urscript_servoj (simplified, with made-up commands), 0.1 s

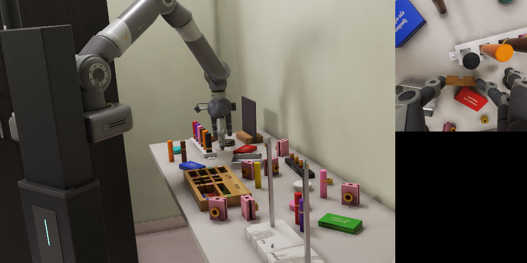R joints 6 51 -2 92 -6 41 -54, 657 -72 72, 3 1 -100, 84 54 3, 63, tips 0 -45 176, 30 100 174, 0 41 178, -30 101 174. Torso joints 824. Base. Camera -909 -1161 593, 77 59 -24, 59 -80 -8
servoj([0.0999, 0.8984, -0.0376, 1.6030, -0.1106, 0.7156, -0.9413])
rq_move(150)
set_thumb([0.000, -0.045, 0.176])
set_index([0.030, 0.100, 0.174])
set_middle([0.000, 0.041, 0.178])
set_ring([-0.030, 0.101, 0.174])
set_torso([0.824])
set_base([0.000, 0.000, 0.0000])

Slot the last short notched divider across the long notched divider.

servoj([0.1124, 0.7873, -0.0398, 1.6817, -0.1385, 0.7609, -0.9749])
rq_move(175)
set_thumb([0.000, -0.028, 0.173])
set_index([0.030, 0.096, 0.176])
set_middle([0.000, 0.018, 0.173])
set_ring([-0.030, 0.098, 0.175])
set_base([0.000, 0.000, 0.0003])
